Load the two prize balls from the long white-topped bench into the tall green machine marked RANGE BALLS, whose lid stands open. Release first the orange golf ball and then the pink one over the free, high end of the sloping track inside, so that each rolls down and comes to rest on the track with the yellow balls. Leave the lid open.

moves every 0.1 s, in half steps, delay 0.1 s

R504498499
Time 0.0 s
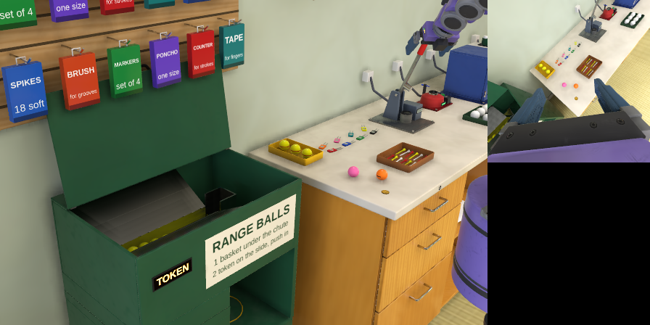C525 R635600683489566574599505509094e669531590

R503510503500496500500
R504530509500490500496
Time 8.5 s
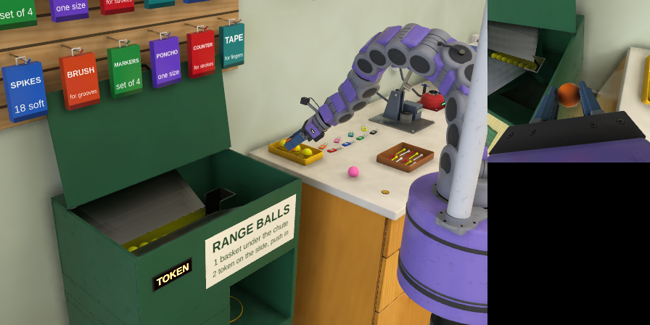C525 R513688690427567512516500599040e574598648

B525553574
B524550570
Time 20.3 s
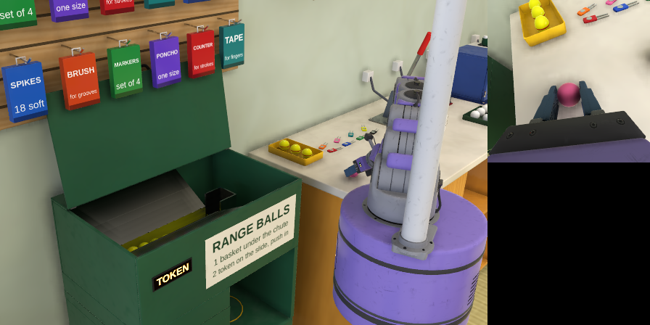C525 R600730737458565563584500555040e625638663

R501494497
R501482497
R501468497
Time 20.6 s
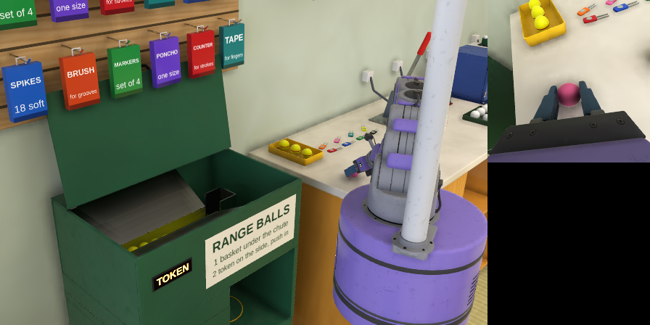C525 R600729738458565563584500555040e625637663

R499450496
R500434494
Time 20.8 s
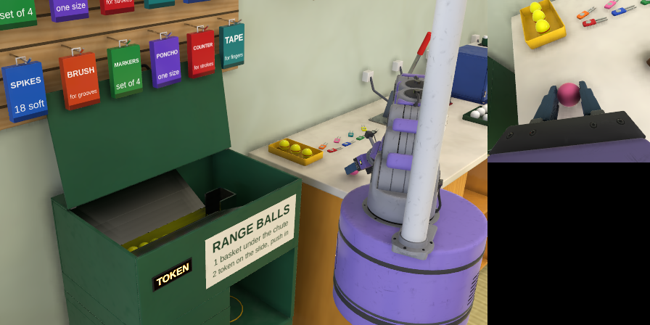C525 R600725738459565564584500554040e624632663

R500420494
R500410496
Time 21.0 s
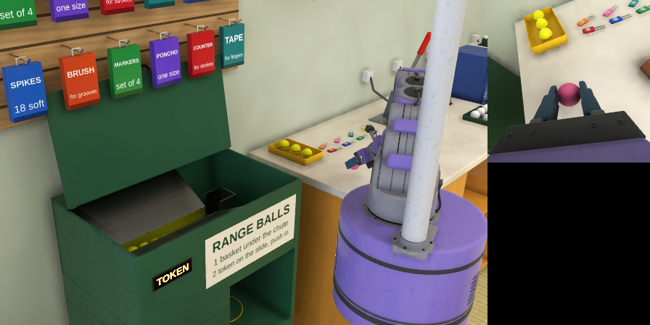C525 R600715738459565564584500554040e624624662

R499410496
R499416498
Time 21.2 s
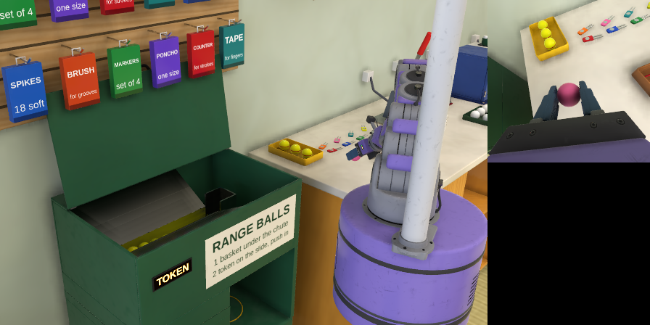C525 R600708738459565564584500554040e623616661

R500436496
R502450495
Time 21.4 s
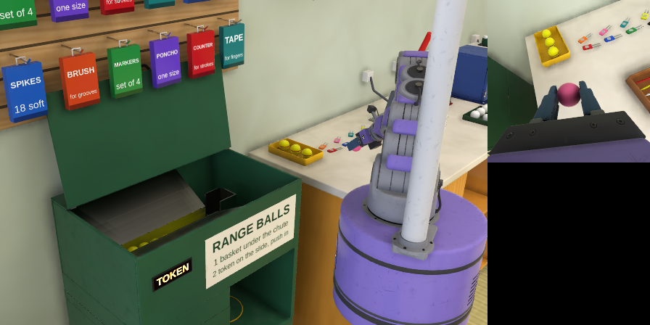C525 R600700738459565564584500554040e623610660

R500472496
hold
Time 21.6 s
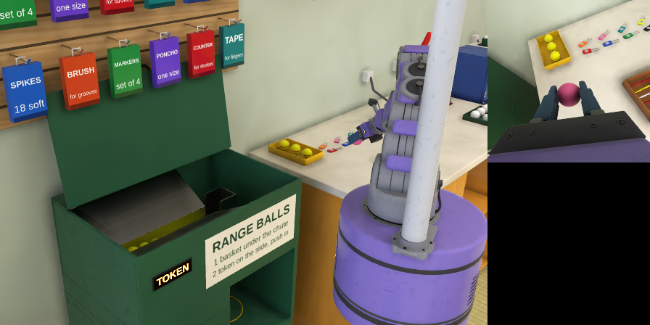C525 R600695738459565563584500555040e622607659

hold
hold
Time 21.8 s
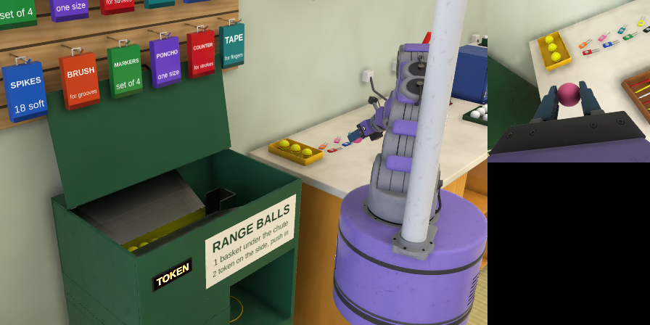C525 R600695738458565563584500555040e623607659

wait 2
R479494491500496500500
R453492484500492500500
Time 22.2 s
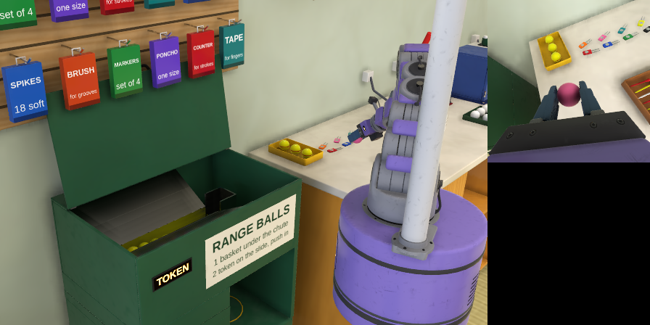C525 R599695737458565563583500556040e622607659

R427488477500488500500
R411486474500486500500
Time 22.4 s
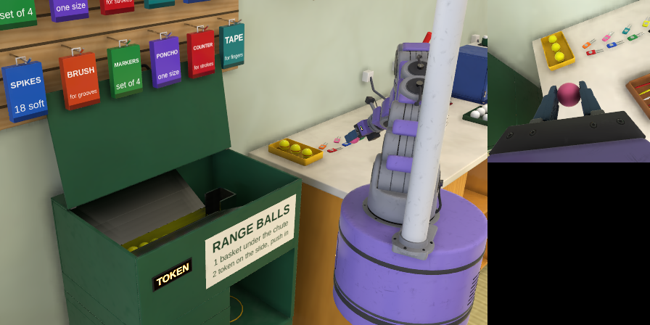C525 R593695736456565562582500558040e617605659

R401484469500482500500
R397486466500482500500
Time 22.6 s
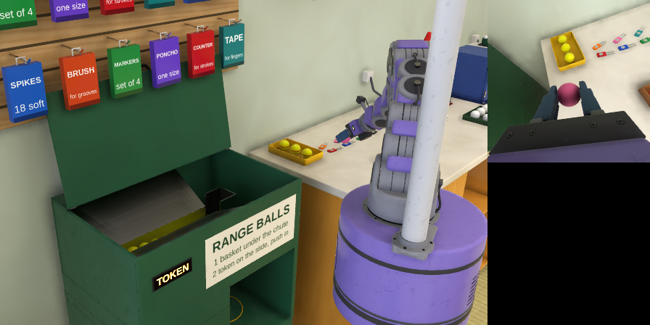C525 R583693733453565559578500562040e610603659

R397488466500482500500
R397488466500482500500
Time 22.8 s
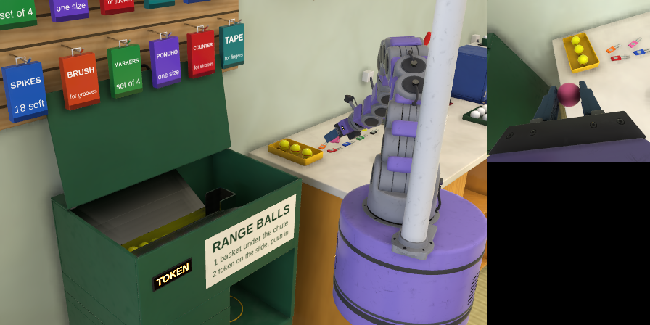C525 R571692730449565556574500567040e603601658

R397486466500482500500
R398486464500482500500
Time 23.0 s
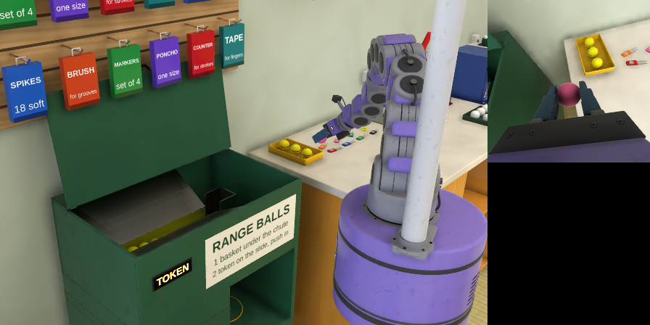C525 R560691726446566552569500572040e595600658

R401488459500480500500
R401490454500480500500
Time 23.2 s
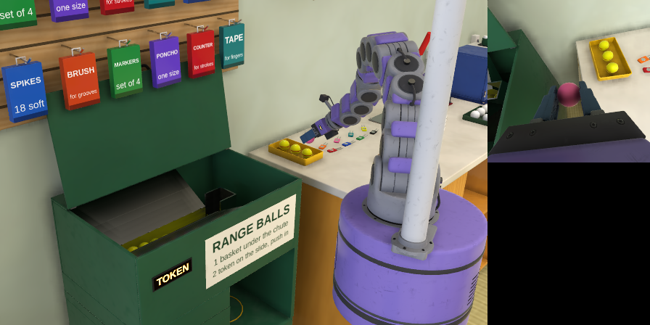C525 R548690723442566548564500577040e587599657

R405490453500482500500
R404492449500482500500
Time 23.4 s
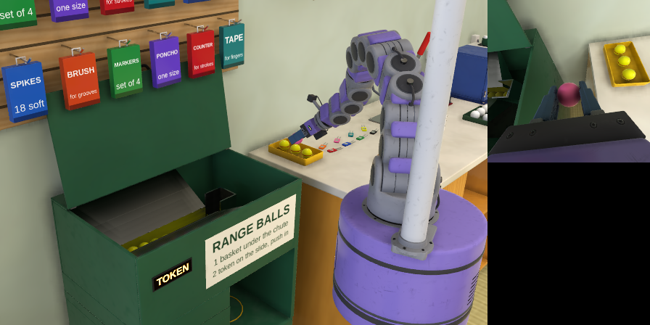C525 R537689718439566544558499581040e580598655

R404494445500480500500
R408494443499480503500
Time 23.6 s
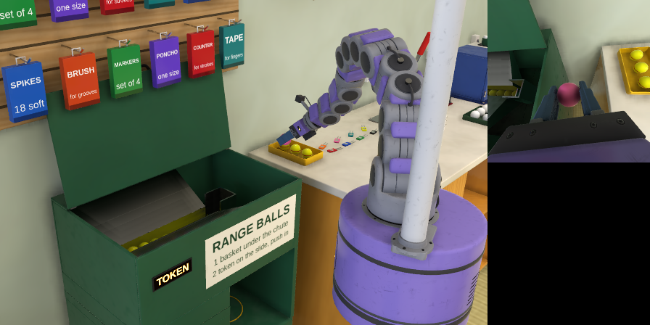C525 R526689712436566540552499585040e572597653

R409494441499480503500
R410494438500480500500
